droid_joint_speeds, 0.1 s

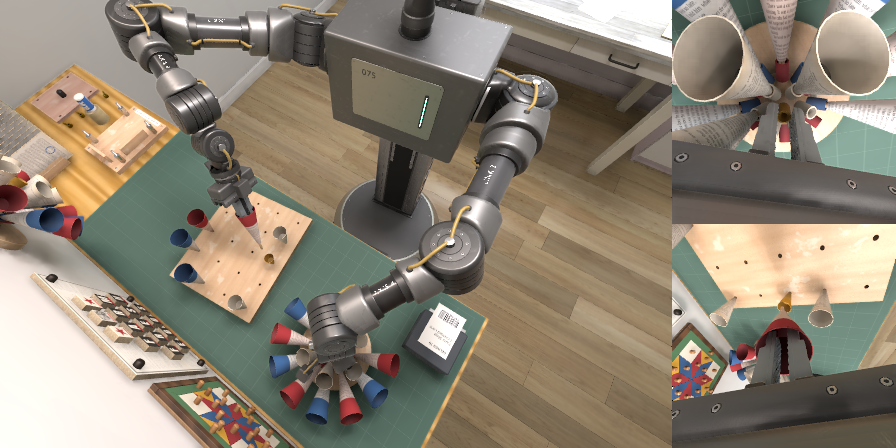R joints 116 49 -115 127 -52 -3 75, 503 -224 202, 33 33 -88, -94 3 -34, 10. L joints 93 3 -110 48 -72 14 108, 674 122 83, 8 -4 -100, -50 -87 0, 15. Torso joints 713. Base. Camera 665 190 925, -32 -25 -91, -49 87 -7

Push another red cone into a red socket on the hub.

[-0.39, -0.16, 0.13, 0.14, 0.43, -0.70, -0.74, 0.90, 0.00, 0.00, 0.00, 0.00, 0.00, 0.00, 0.00, 0.91, 0.001, 0.000, 0.000, 0.00]
